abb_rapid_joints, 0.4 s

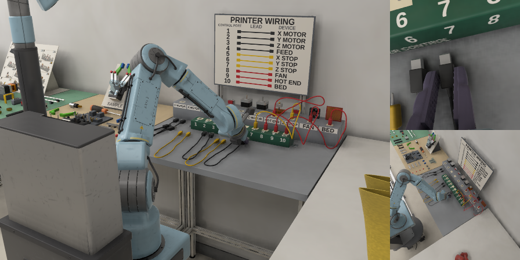R joints -31 42 -56 118 110 45 59, 639 -72 866, 74 -2 -67, -2 -100 1, 19. Torso joints 400. Base. Camera -644 -628 1419, 80 49 -34, 52 -86 -1
MoveAbsJ [-31.2,42.5,-55.8,117.5,109.6,44.6,58.9], vmax, fine, tool0;
g_MoveTo 18.6;
Set_torso [399.7];
Set_base [0.0,0.0,0.0];

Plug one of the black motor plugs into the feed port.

MoveAbsJ [-31.2,42.3,-55.8,117.5,109.4,44.4,59.1], vmax, fine, tool0;
g_MoveTo 0.0;
Set_base [-0.1,0.2,0.0];
